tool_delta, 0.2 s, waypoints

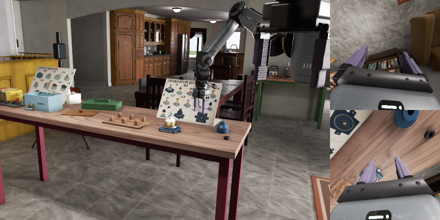R 207 364 1481, 0 100 0, 60 0 -80, 54. L 213 52 473, 0 100 0, 60 0 -80, 94. Base. Camera 487, 1 24 97, 100 -2 0

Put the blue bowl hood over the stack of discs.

R543535504500500500500 L500500500 B500500500
